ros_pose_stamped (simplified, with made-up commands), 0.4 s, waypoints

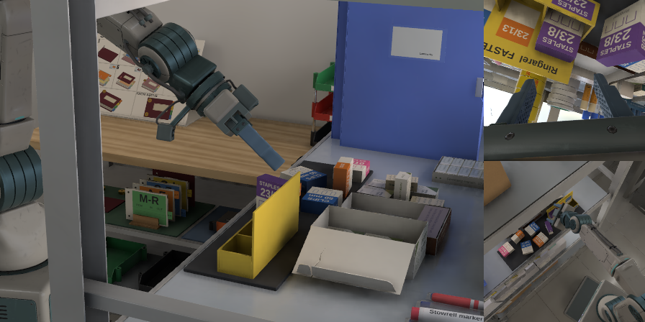R 569 -208 116, 74 -17 -65, -7 94 -32, 66. Base. Camera 662 -1321 498, -12 94 -33, 99 13 2
pose: {position: {x: 0.5692, y: -0.2084, z: 0.1157}, orientation: {x: -0.097, y: 0.903, z: -0.137, w: 0.396}}
gripper: {position: 0.0662}
base: {forward: 0.0000, left: 0.0000, turn_left: 0.000}

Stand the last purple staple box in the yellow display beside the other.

pose: {position: {x: 0.5584, y: -0.1928, z: 0.1096}, orientation: {x: -0.285, y: 0.896, z: -0.001, w: 0.341}}
